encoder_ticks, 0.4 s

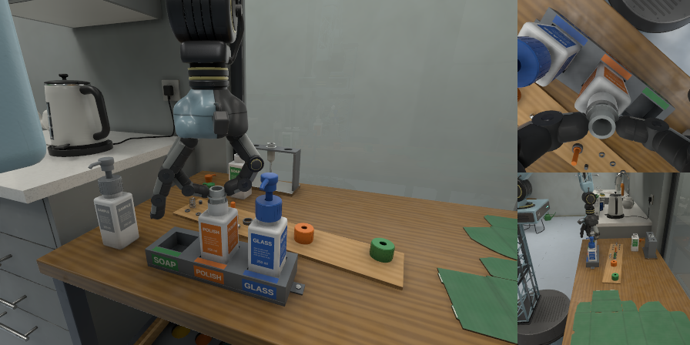R joints 0 35 3 137 -15 7 -108, 493 20 160, 2 0 -100, -57 82 -1, 24, tips 0 -26 158, 30 95 176, 0 22 160, -30 97 176. Torso joints 644. Base. Camera 130 -193 339, 89 33 -32, 35 -94 0
2052,2448,2084,3608,1880,2125,818,24,0,-26,158,30,95,176,0,22,160,-30,97,176,644,0,0,2048

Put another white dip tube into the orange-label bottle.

2046,2462,2077,3606,1878,2112,821,10,0,-20,156,30,95,176,0,12,156,-30,97,176,644,0,0,2048
